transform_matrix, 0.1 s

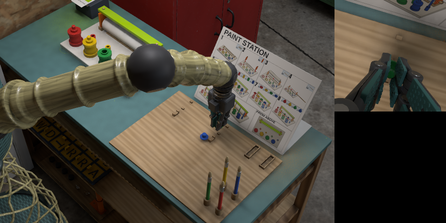R 758 -485 73, 0 -1 -100, 7 -100 1, 11. Base. Camera -154 -1259 1407, 44 51 -73, 76 -65 0
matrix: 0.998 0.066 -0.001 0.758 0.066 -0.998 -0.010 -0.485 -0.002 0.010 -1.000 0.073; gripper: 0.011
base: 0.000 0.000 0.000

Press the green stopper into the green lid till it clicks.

matrix: 0.998 0.065 -0.004 0.749 0.065 -0.998 -0.003 -0.430 -0.004 0.002 -1.000 0.083; gripper: 0.000
base: 0.000 0.000 -0.001
